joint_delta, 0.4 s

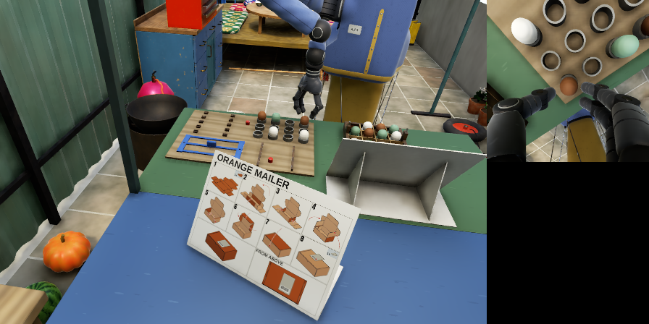R joints 113 34 -120 127 -65 5 -65, 593 -137 906, 0 1 -100, -44 -90 -1, 44, tips 0 -34 177, 15 33 178, -15 32 178. Torso joints 666. Base. Camera 1977 146 1604, -75 -32 -59, -42 91 3

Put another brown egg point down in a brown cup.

R485494485495514478497501t500500500i500501500m500500500 B500500500
